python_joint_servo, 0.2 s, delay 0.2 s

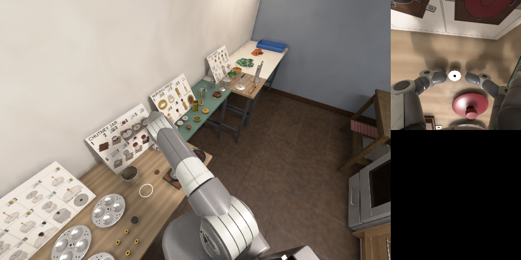R joints -10 82 -18 50 -141 -60 -112, 770 22 12, -1 0 -100, 50 -87 0, 35, tips 0 -30 158, 30 125 156, 0 29 160, -30 123 159. Torso joints 928. Base. Camera 11 122 976, 61 -30 -74, -44 -90 0
arm.servo_j([-0.167, 1.434, -0.314, 0.870, -2.458, -1.044, -1.950])
arm.gripper.move(0.035)
arm.move_thumb(0.000, -0.030, 0.158)
arm.move_index(0.030, 0.125, 0.156)
arm.move_middle(0.000, 0.029, 0.160)
arm.move_ring(-0.030, 0.123, 0.159)
torso.move(0.928)
base.move(0.000, 0.000, 0.000)

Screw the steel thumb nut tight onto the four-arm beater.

arm.servo_j([-0.166, 1.449, -0.314, 0.858, -2.457, -1.036, -1.952])
arm.gripper.move(0.036)
arm.move_thumb(0.000, -0.031, 0.158)
arm.move_index(0.030, 0.125, 0.157)
arm.move_ring(-0.030, 0.125, 0.156)
